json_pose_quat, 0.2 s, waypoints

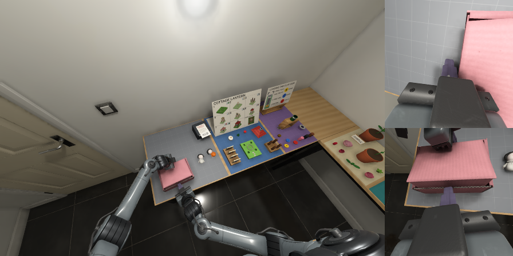R 351 10 88, 70 14 -70, 20 -98 0, 0. L 535 8 35, 23 -30 -93, -97 2 -25, 0. Base. Camera 224 -24 950, 49 -18 -85, -35 -94 0
{"right": {"position": [0.351, 0.010, 0.088], "rotation": [0.040, -0.918, -0.093, -0.383], "gripper": 0.000}, "left": {"position": [0.535, 0.008, 0.035], "rotation": [0.017, 0.674, -0.713, 0.191], "gripper": 0.000}, "base": [0.000, 0.000, 0.000]}

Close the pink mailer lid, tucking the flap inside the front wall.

{"right": {"position": [0.334, 0.010, 0.094]}, "left": {"position": [0.534, 0.008, 0.029], "rotation": [0.016, 0.672, -0.713, 0.199]}}
